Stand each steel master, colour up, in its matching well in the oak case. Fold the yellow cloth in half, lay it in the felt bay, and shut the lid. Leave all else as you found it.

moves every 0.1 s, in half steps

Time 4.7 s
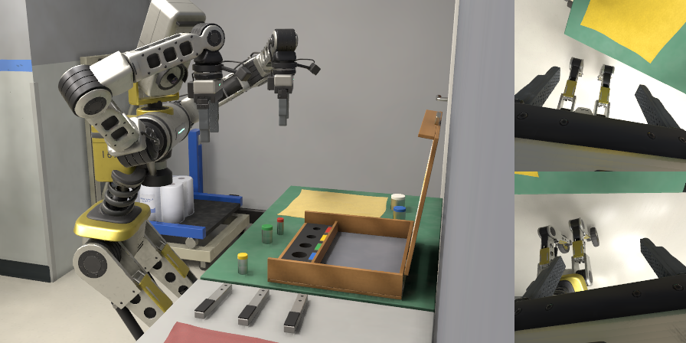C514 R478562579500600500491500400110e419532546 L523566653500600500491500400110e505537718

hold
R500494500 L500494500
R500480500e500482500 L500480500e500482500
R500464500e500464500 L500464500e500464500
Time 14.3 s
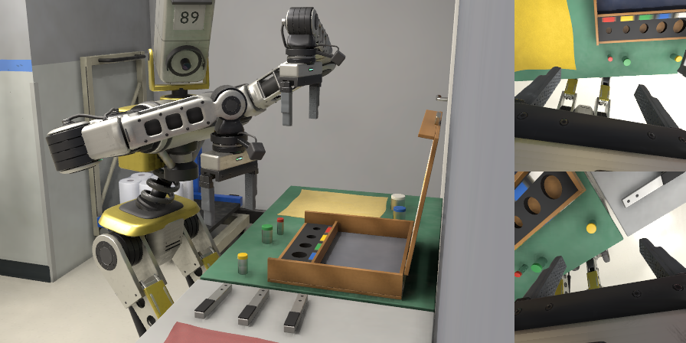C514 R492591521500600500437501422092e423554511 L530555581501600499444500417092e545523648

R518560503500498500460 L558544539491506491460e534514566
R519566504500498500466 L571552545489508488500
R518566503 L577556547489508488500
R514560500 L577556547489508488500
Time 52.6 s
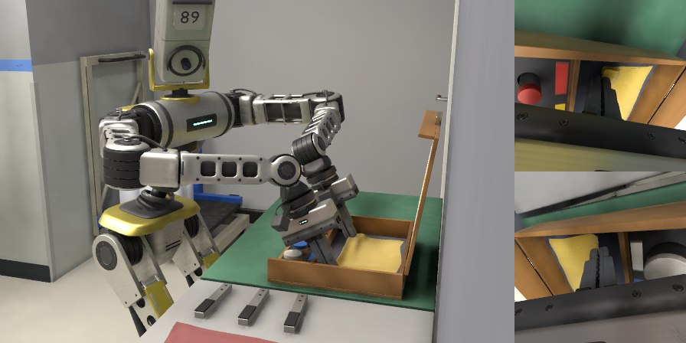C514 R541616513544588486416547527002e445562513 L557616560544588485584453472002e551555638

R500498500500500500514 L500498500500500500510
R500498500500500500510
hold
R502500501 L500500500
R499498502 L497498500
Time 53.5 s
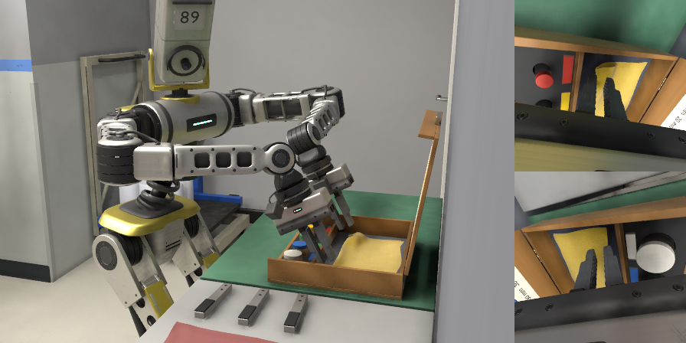C514 R538608514545588486416547528012e442559512 L554608562544588485584453472012e551551638

R490420507497498500540 L481426513503504500500
R500414507494494501540e502460504 L479430519504512498500
R514426508486486500530e514462508 L483450520508522496500
R523446506478478499500 L486470520512530496500
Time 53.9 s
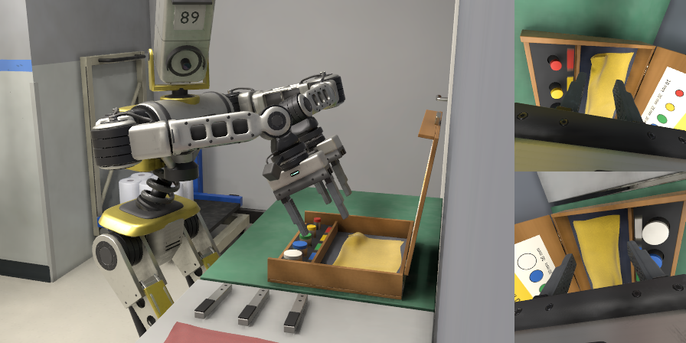C514 R538591515546587483415549520080e442552513 L550594565545588484580453464040e551544642

R531456505476474500500 L488482524512534496500
R535454505476472500500 L487486525512536496500
R537452509474472499500 L486488527513536495500
R536454508474474499500 L483490527513534495500
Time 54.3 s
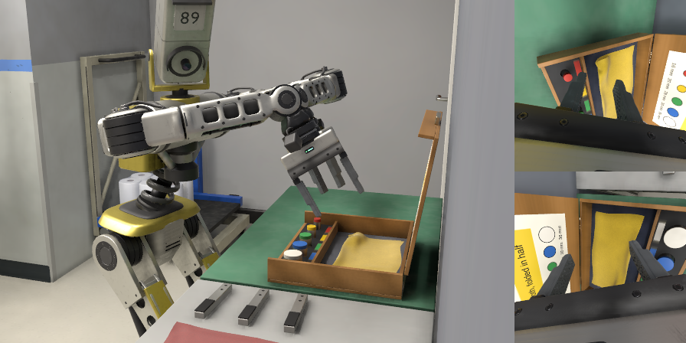C514 R545581516550583477414550493080e448547515 L547590571543588480566455440040e553541647

R536456508476474500500 L483490527512534496500
R536456508476474500500 L485488528512536496500
R537454509475474497500 L485488528512536496500
R536454508475474497500 L483488527512534496500
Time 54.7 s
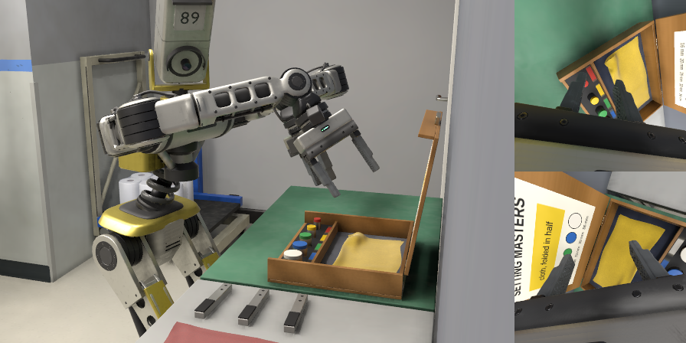C514 R553572518555578472418546468080e453543518 L543588577540589477545459421040e554539653

R536454508474474499500 L483488527513534495500
R537454509474472499500 L485490528513536495500
R536454511476472500500 L485490528512536496500
R535454510476474500500 L483488527512534496500
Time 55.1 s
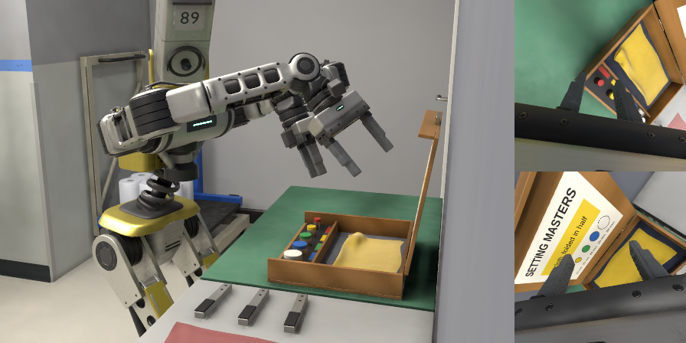C514 R561562520561573470427538443080e458539522 L540586583537589475521466408040e556537659

R536454511475474497500 L483488527513534495500
R537454509475474497500 L485488528513536495500
R537454509474474499500 L485490528512536496500
R536454511474474499500 L485488528512534496500e502490526
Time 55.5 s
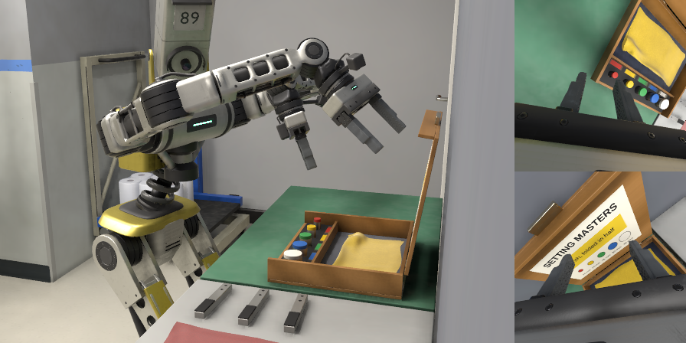C514 R569552522568566469440526424080e463536526 L536583589534590474494475403040e556536664

R535454510476472500500 L484488530512534496500e498488523
R535454510477472498500 L482488529513534495500
R536454511475474497500 L483490527513536495500
R535456513475476497500 L485490528512536496500
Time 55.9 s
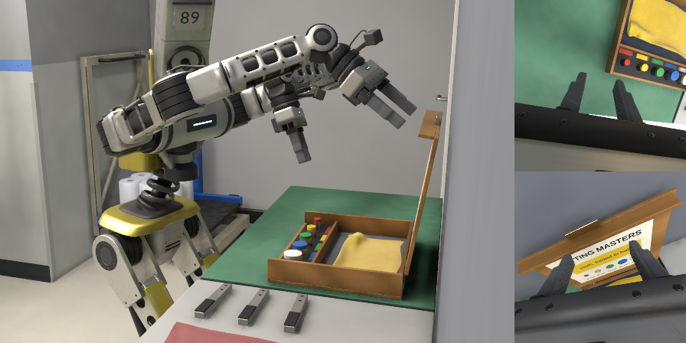C514 R577542524575561472458511410080e468533531 L533580595531592474468485407040e556534669

R527464510478480499500 L484490530512534496500
R520474507486484500500 L484488530512534496500
R510486503493492500500 L485488528513536495500
L486490527512534496500
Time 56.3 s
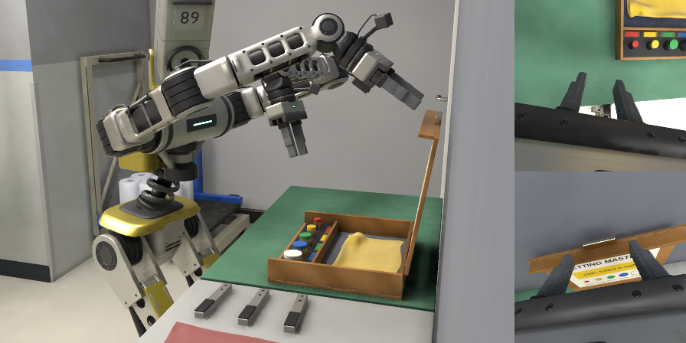C514 R581536526578557474469500405080e472531535 L529578602527593475444494417040e557534674

L487492522510528497500
L490494517508520499500
L496496509506510499500
hold
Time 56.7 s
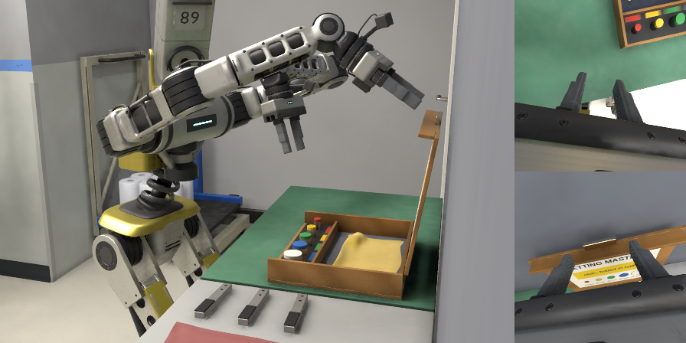C514 R581536526578557474468500405080e472531535 L527577606525594477432500427040e557534676

hold
R519514494
R535526488
R542534488
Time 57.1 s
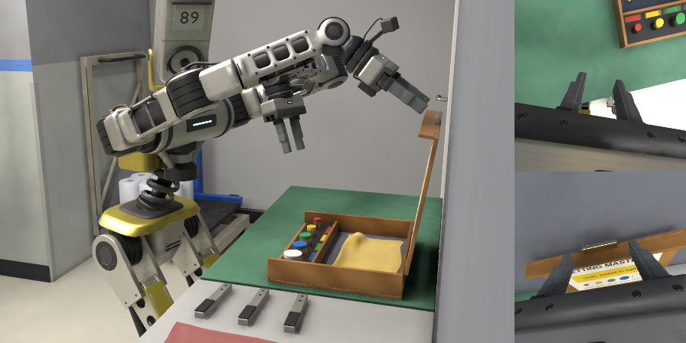C514 R585539525578558474468500405080e475533537 L527577606525594477432500427040e557534676

R537526489 L500500500
R522516493
hold
hold
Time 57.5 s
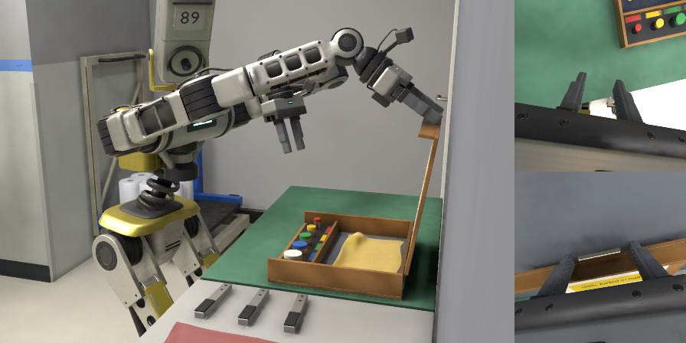C514 R590542523578557474468500405080e479535541 L527577606525594477432500427040e557534676

R500500500500500500460
R500500500500500500460
R500500500500500500460
R500500497500500500490
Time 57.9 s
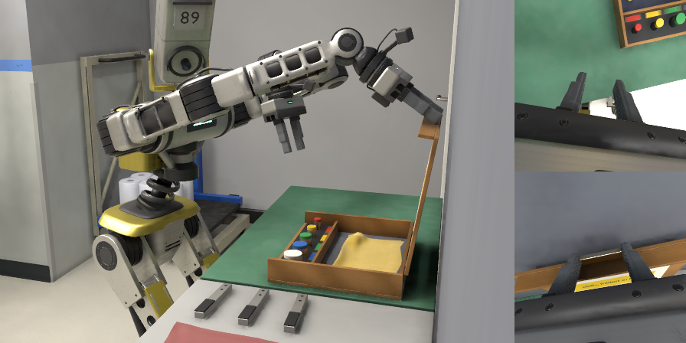C514 R590542523578557474469500405060e479535541 L527577606525594477432500427040e557534676

R494500498500500500490
R471498506500500503490
R442498516503500507500
R414502525502500511500
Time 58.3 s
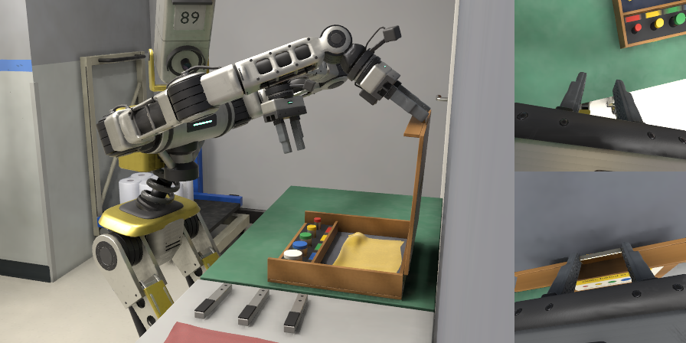C514 R582542526577559475469500405059e474534535 L527577606525594477432500427040e557534676

R398508531504500512500
R390520530504500515500
R392528532506500516500
R395540531506500516500e431498463
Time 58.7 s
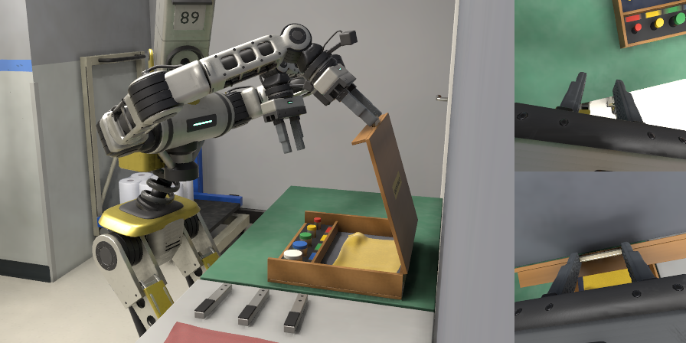C514 R560546533571566477469500405060e458533524 L527577606525594477432500427040e557534676

R398550531506500516500e433502467
R402560528506500516500
R408568526504500515500
R414576525504500515500
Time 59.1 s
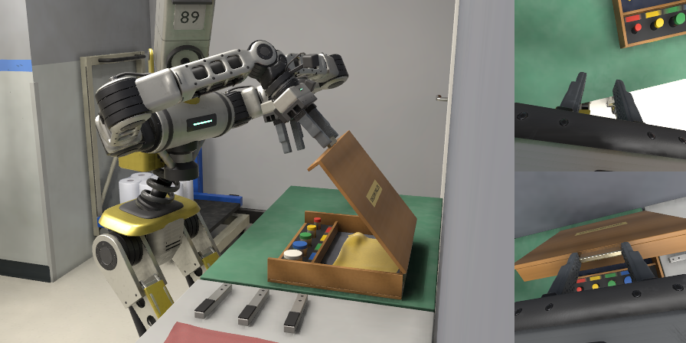C514 R540559540565573479469500405060e444535518 L527577606525594477432500427040e557534676

R421584522504500515500
R430592519504500515500
R438598518504500515500
R448604515504500515500e476530488
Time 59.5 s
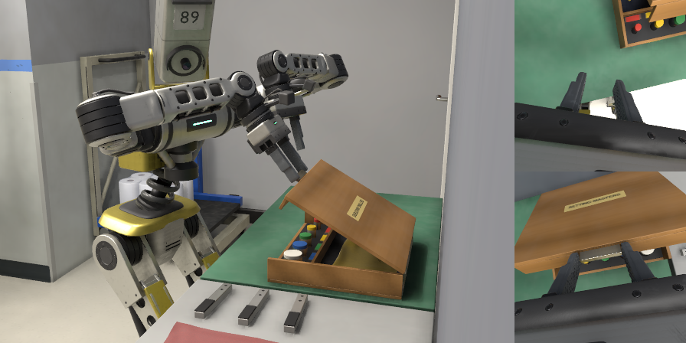C514 R525579544558580481469500405060e436542513 L527577606525594477432500427040e557534676

R456606510504500515500
R468600507505500513500
R477590505504500512500
R486570502503500510500
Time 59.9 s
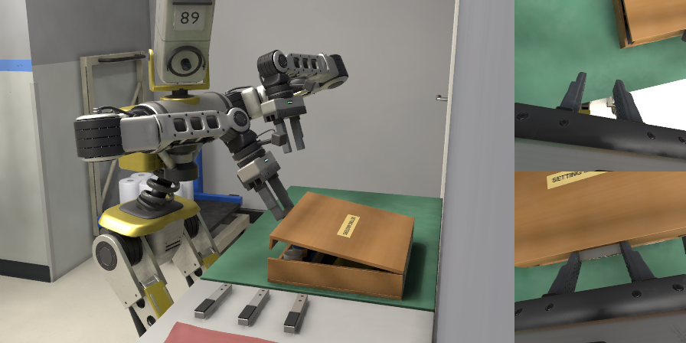C514 R519599546551584483469500405060e434549512 L528576606525594477432500427040e557534676

R492552501503500507500
R494542501503500507500
R496538499503500507500
R497524500
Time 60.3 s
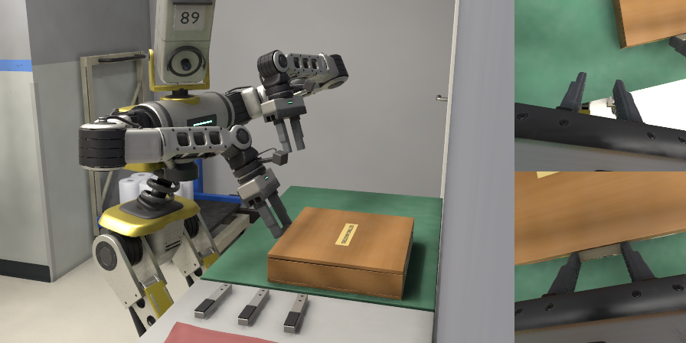C514 R519608547548586484469500405060e435553511 L528577606525594477432500427040e557534676

hold
hold
R497502500500500503516
hold
hold
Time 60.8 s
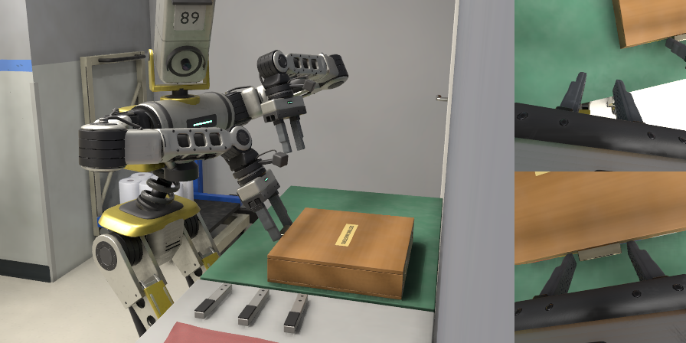C514 R518608547548586484469500405076e435553511 L527577606525594477432500427040e557534676

R500500500
R500498500
R490482503
R481464506
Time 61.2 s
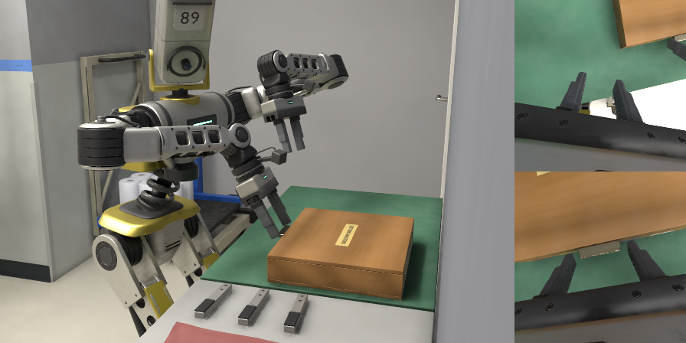C514 R517605547547587485469500405076e435553511 L528577606525594477432500427040e557534676

R475450507e477470501
R473442508e476468503
R471430509
R473424510
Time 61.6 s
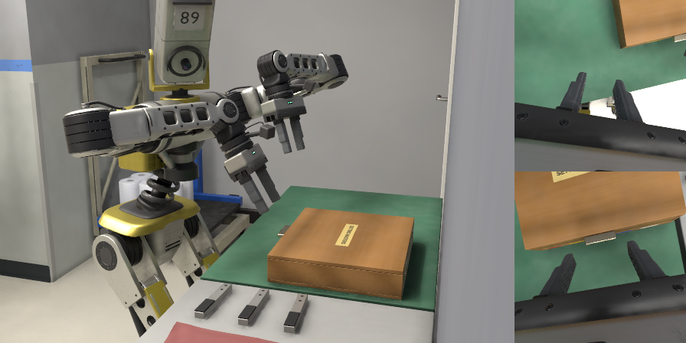C514 R511592549548587485469500405076e429547512 L527577606525594477432500427040e557534676

R478436507
R485454504
R493476503
hold
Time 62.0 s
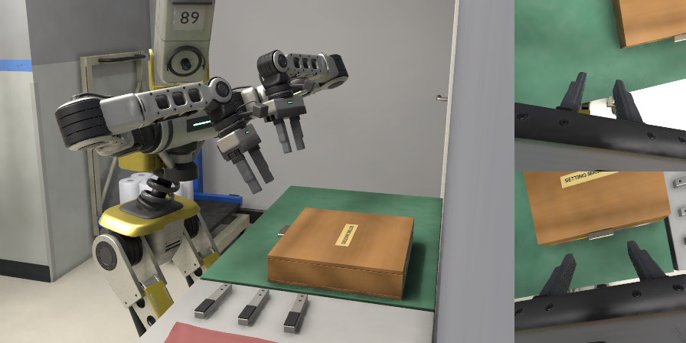C514 R508583550547587485469500405076e427543512 L527577606525594477432500427040e557534676

hold
hold
hold
hold
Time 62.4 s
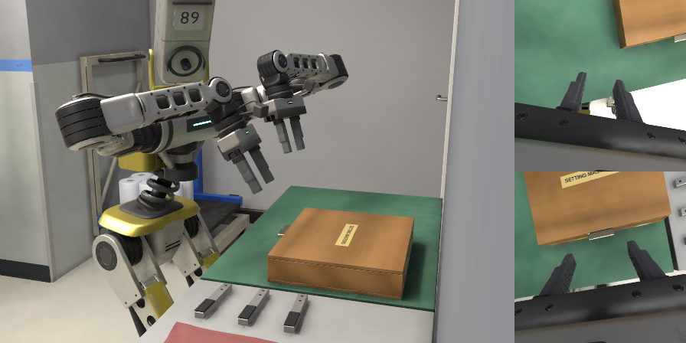C514 R508583550547587485469500405076e427543513 L527577606525594477432500427040e557534676

hold
hold
hold
hold
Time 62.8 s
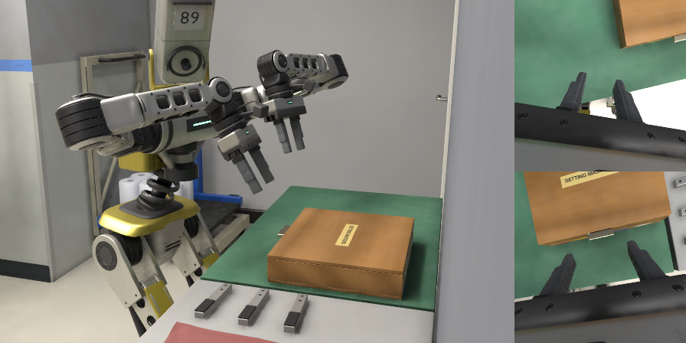C514 R508583550547587485469500405076e427543513 L527577606525594477432500427040e557534676

done
